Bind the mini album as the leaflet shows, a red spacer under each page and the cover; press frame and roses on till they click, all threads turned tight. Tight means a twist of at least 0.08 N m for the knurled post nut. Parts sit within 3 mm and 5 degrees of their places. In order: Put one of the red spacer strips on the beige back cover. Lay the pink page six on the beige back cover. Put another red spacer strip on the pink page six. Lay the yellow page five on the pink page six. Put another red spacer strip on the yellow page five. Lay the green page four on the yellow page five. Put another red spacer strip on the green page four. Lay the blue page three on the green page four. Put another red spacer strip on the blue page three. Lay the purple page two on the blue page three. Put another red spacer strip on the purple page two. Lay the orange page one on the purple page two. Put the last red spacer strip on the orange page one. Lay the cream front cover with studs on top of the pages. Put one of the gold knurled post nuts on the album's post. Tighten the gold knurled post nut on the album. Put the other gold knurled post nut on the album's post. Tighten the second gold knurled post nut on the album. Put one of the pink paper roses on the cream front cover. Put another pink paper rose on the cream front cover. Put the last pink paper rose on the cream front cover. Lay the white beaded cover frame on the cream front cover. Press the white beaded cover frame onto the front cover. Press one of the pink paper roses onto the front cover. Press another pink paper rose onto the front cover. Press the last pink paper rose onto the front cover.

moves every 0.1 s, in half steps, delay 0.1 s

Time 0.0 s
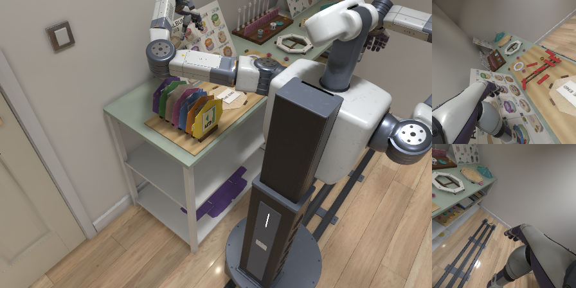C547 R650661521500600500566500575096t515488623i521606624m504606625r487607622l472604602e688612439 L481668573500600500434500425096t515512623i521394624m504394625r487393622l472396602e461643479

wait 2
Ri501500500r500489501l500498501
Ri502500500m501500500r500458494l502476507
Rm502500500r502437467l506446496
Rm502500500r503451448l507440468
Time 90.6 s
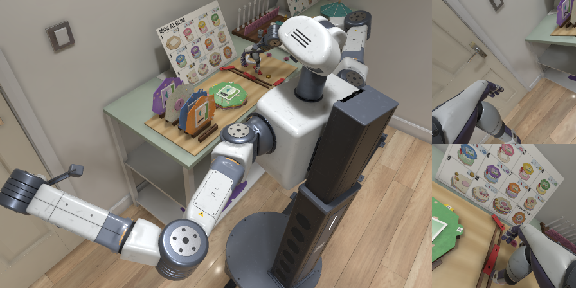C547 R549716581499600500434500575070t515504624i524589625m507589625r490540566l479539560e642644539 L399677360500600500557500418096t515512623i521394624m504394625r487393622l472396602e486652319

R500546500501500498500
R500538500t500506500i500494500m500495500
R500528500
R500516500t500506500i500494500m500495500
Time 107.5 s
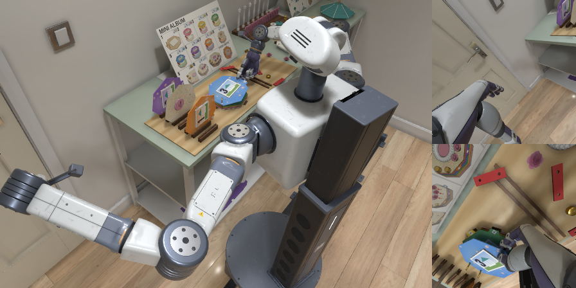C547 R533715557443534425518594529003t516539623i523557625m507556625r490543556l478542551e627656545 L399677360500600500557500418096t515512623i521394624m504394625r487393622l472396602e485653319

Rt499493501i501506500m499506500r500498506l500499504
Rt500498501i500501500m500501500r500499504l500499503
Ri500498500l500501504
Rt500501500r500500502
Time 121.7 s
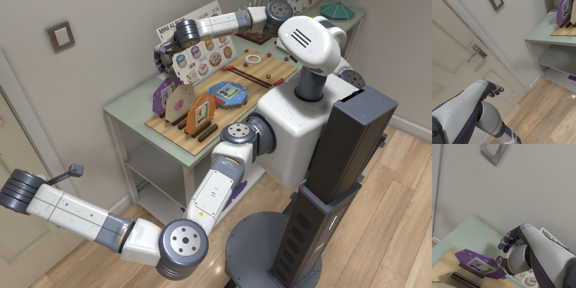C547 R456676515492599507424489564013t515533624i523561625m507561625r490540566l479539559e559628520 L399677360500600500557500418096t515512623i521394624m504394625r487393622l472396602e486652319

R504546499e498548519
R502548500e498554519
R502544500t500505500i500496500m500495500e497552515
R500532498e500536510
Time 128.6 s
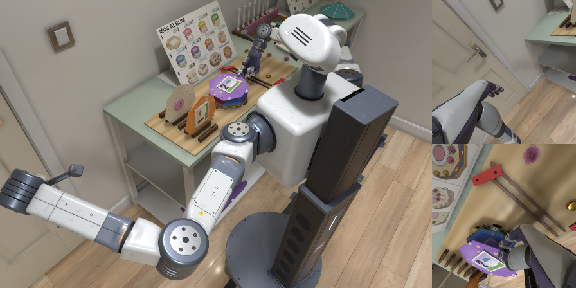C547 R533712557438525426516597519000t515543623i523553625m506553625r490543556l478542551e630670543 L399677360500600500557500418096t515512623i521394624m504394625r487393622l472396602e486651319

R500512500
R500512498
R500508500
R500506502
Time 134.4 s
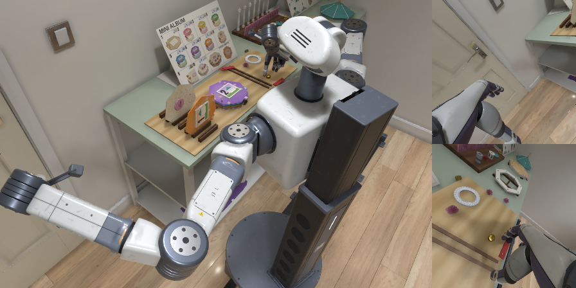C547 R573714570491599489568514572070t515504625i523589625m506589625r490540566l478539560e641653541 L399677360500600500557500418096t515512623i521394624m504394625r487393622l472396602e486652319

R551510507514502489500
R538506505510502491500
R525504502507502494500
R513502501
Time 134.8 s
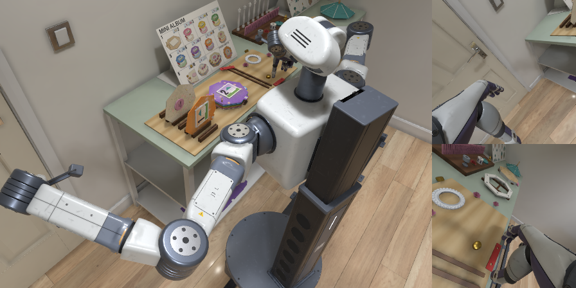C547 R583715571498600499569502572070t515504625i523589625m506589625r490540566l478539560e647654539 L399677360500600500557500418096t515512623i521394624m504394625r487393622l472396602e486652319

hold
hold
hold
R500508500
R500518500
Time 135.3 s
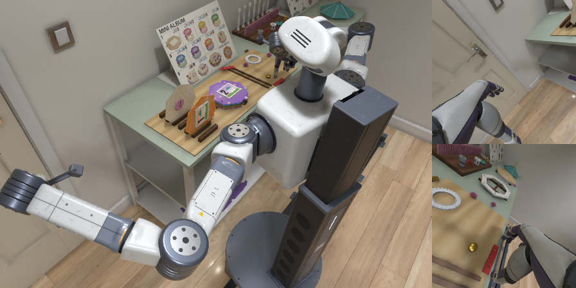C547 R585716572500600500570500572070t515504625i523589625m506589625r490540566l478539560e648654538 L399677360500600500557500418096t515512623i521394624m504394625r487393622l472396602e486652319

R500532500e495506503
R500542500e491506504 Le500500500
R500544500
R500542500500500498500t500503500i500494500m500495500
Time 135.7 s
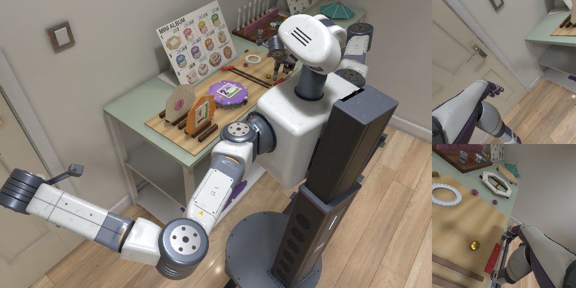C547 R585721572500600500570500572070t515504625i523589625m506589625r490540566l478539560e647655539 L399677360500600500558500418096t515512623i521394624m504394625r487393622l472396602e486651319

R500526500
R500516500t500503500i500495500m500495500
Rt500503500i500495500m500495500
Ri500495500
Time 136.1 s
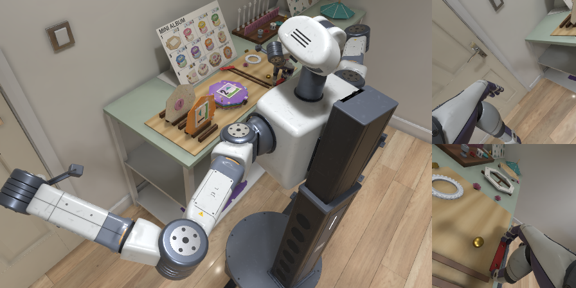C547 R585727572501600500570500572063t515506625i523583625m506585625r490540566l478539560e646657539 L399677360500600500557500418096t515512623i521394624m504394625r487393622l472396602e486652319

Rt500503500i500495500m501500500
Rt500504500i500501500m500502500
hold
Rt500504500m500501500
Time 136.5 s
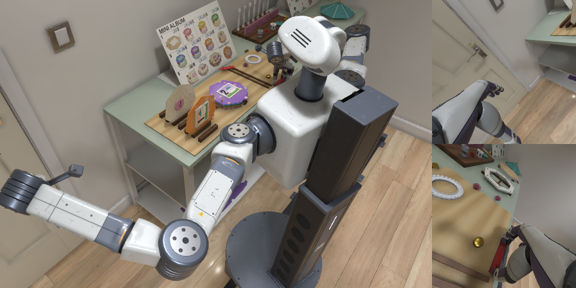C547 R585727571500600500570500572059t515509625i523581625m506585625r490540566l478539560e646657539 L399677360500600500557500418096t515512623i521394624m504394625r487393622l472396602e486652319

Rt500504500
Rt500499500
Rt501505500i500497500m500497500r500500499l500500499
Rt501511499i500495500m500495499r500500497l501500498
Rt501515499i500493500m500493499l501501497
R502500500r500500497
R500492500r500500497l501500497
R495480497500496500500r500500497l501500498
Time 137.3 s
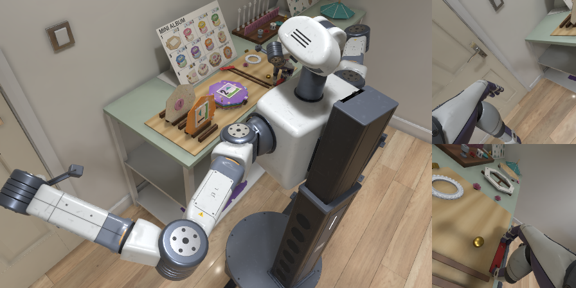C547 R585727571501600500570500572058t514510625i524581626m507584625r490540563l479540557e646657539 L399677360500600500557500418096t515512623i521394624m504394625r487393622l472396602e486652319

R486466493500490500500r500500497l500500498
R472460484500482500500r500501497l500500498
R455464474500472500500
R443472466500464500500r500501498l500501498
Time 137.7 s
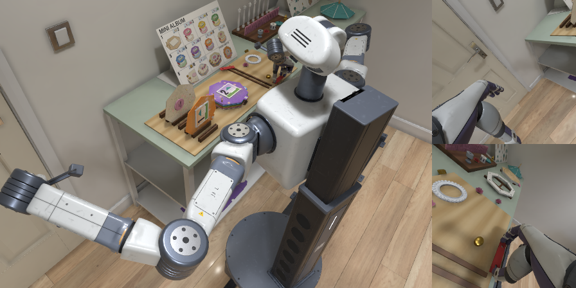C547 R582721570501600500565500576057t514510625i524581626m507584625r490540559l479540554e646655539 L399677360500600500557500418096t515512623i521394624m504394625r487393622l472396602e486652319

R436478464500460500500e476484510
R434480462500458500500e474484510
R431480461498456500500r500501498l500501499e465486510
R431480461498458500500e467484510
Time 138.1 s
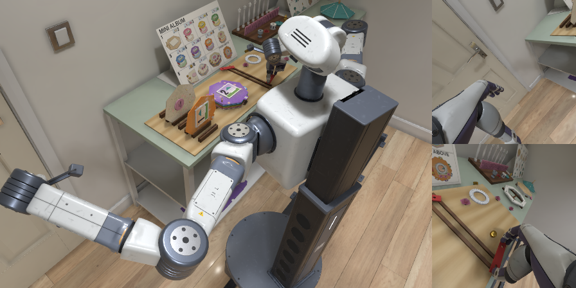C547 R571716563501600500544499590057t514510625i524581626m507584625r490541557l479540552e641653541 L399677360500600500557500418096t515512623i521394624m504394625r487393622l472396602e486652319

R431480461500458502500
R433482460500458502500
R433480460500458500500
R431484461498456500500
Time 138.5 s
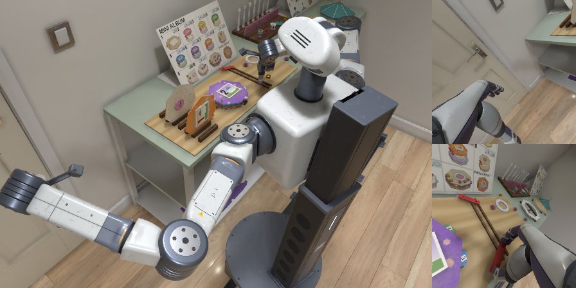C547 R557712555500600500516500599057t514510625i524581626m507584625r490542556l478541551e634650543 L399677360500600500557500418096t515512623i521394624m504394625r487393622l472396602e485653319

R431488461500456500500
R431492461500458500500e459492508
R431494459500458500500e454490507
R429496461499458502500e460490505
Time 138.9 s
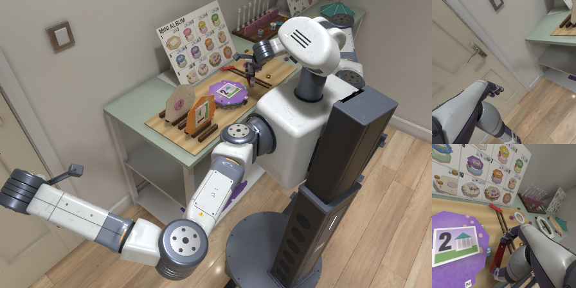C547 R544710547501600500487500599057t514510625i524581626m507584625r490542556l478541551e627649544 L399677360500600500557500418096t515512623i521394624m504394625r487393622l472396602e485652319

R431498461499458502500e460492503
R431496461500458502500
R431496461500458500500
R429496459500456500500
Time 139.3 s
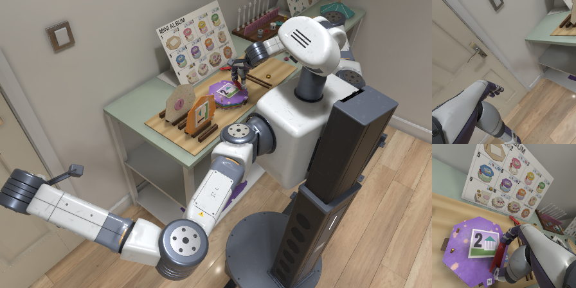C547 R529709539500600500456500590057t514510625i524581626m507584625r490542556l478541551e616647545 L399677360500600500557500418096t515512623i521394624m504394625r487393622l472396602e485652319

R431496461500456500500
R431496461500458502500
R436496464499462502500e458494497
R448498471499470502500
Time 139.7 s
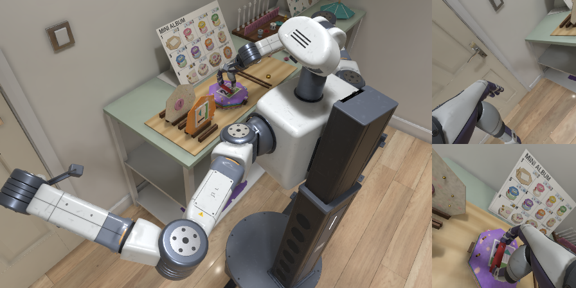C547 R517708532501600501435500576057t514510625i524581626m507584625r490542556l478541551e609647545 L399677360500600500557500418096t515512623i521394624m504394625r487393622l472396602e485652319

R464498480500478500500
R481500488500488500500
hold
hold
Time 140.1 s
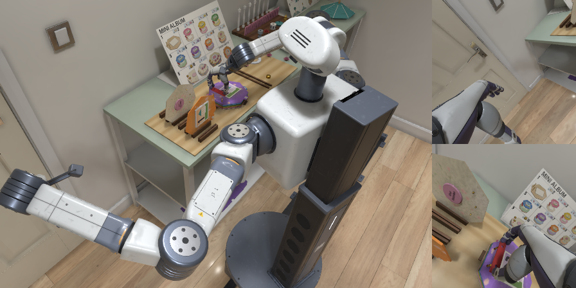C547 R509708527501600500423500564057t514510625i524581626m507584625r490542556l478541551e604646545 L399677360500600500557500418096t515512623i521394624m504394625r487393622l472396602e485652319

hold
R500506500499500502500
R498514500
R497524503497502503500
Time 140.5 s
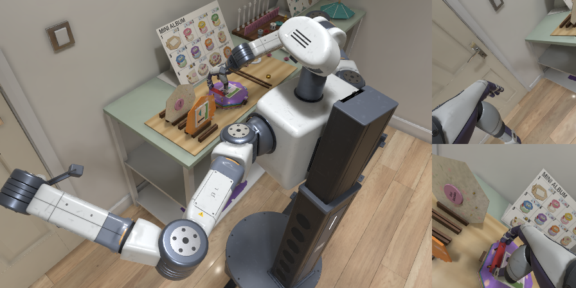C547 R509709527499600499423500564057t514510625i524581626m507584625r490542556l478541551e604648545 L399677360500600500557500418096t515512623i521394624m504394625r487393622l472396602e485652319

R497532503
R499536502499502502500
R500534500r499501500
R500528500t501510499i500497499m500497499r499500501l500500501
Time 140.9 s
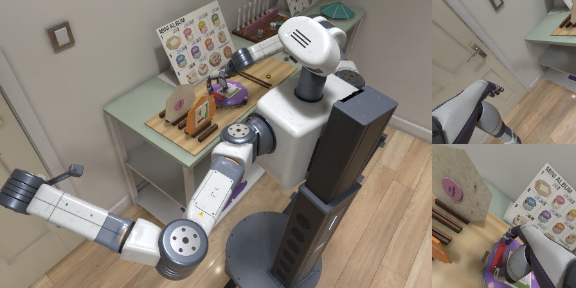C547 R508715528498600498424500565057t514510625i524581626m507584625r490542556l478541551e604651546 L399677360500600500557500418096t515512623i521394624m504394625r487393622l472396602e485652319

R500520500t501501500i500503500m500502500r500499504l501498505
R500510500t501495500i500508500m500505500r500498508l500498504
R500504500t501494500i500508500m500506500r500499505l501499506
Rt500494500m500504500
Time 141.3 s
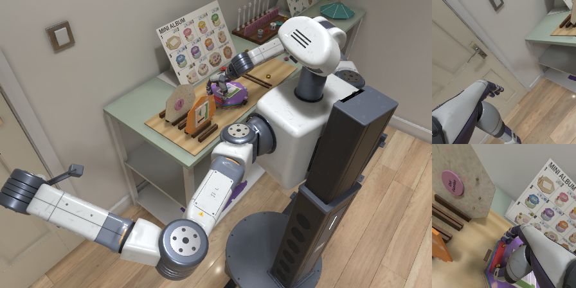C547 R508718528498600498424499565064t515508625i524586626m507587625r490540562l478539556e603653546 L399677360500600500557500418096t515512623i521394624m504394625r487393622l472396602e485652319

Rt500498500r500500502l501499502
R500500500l500500501
Rr500500502l500500501
Rr500500502
R500496500
R500486500
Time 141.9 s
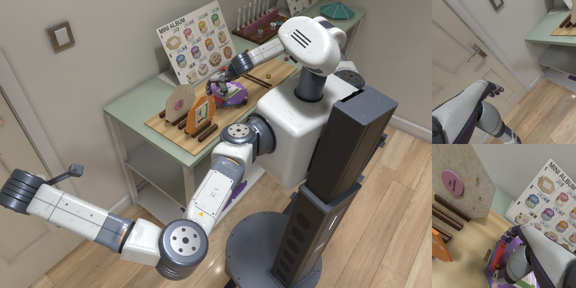C547 R508718528498600498424499565070t515504625i524589625m507590625r490540566l479539560e603654546 L399677360500600500557500418096t515512623i521394624m504394625r487393622l472396602e485652319

R500470498t500511500i500488500m500488500
R497450497e501466498
R496430493t500510500i500488500m500488500e501456496
R493412489502500501500t500509500i500488500m500488500e501448494
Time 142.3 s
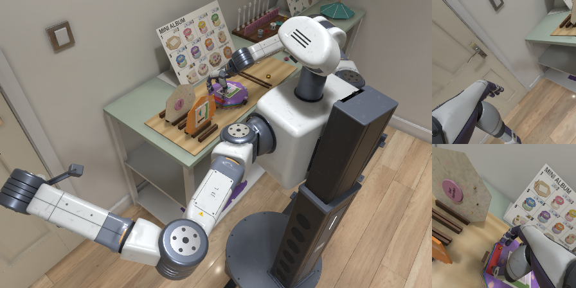C547 R508711527498600498424499565050t515514625i524578625m507579625r490540566l479539560e604651546 L399677360500600500557500418096t515512623i521394624m504394625r487393622l472396602e485652319

R494406483t500509500i500488500m500488500e496450491
R492406475505500503500t500510500i500487500m500488500e491450490
R493414463t500511500i500494500m500495500e485450487
R492422448505500503500t500507500i500496500m500495500e478454487
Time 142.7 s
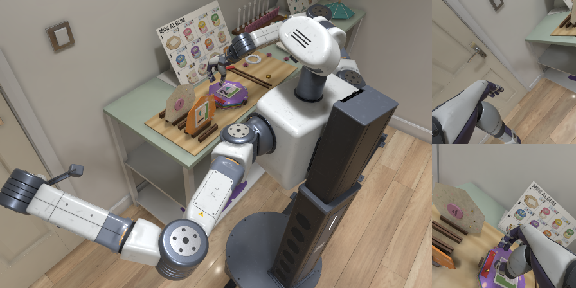C547 R506691522496600501424496565022t515526625i524563626m507564625r490540566l479539560e602638543 L399677360500600500558500418096t515512623i521394624m504394625r487393622l472396602e486652319

R493432436t500505500e469454483
R492442424502500501500t500503499i499497500e460454479
R489450418502500501500t500508498i499496499m499496499r500500498l500500499e453452474
R482460416505498503500t500502500i500500499m499500500r500499500l501500500
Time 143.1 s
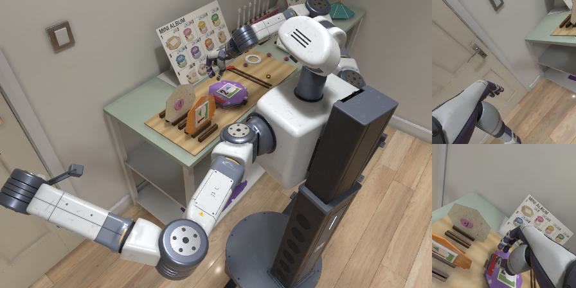C547 R505680511495600503424494565014t515532624i523560626m507561625r490540566l479539560e598632541 L399677360500600500557500418096t515512623i521394624m504394625r487393622l472396602e486652319

R470470417i500501500r500500501
R457482420503500503500r500500501l500500501
R450494427502500501500t500499500
R450502436502500501500
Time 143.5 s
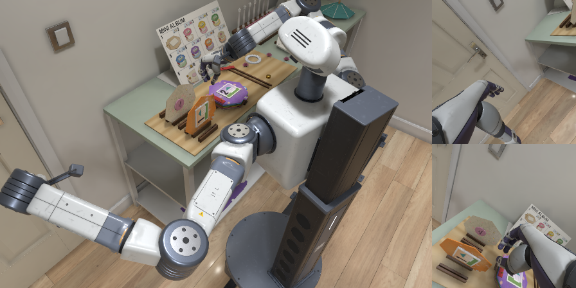C547 R497675493493600506424491564013t515533625i523561625m506561625r490540566l479539560e581624532 L399677360500600500557500418096t515512623i521394624m504394625r487393622l472396602e486652319

R460502452502500501500e442488464
R472502468e461490474
R486502483
R494502493
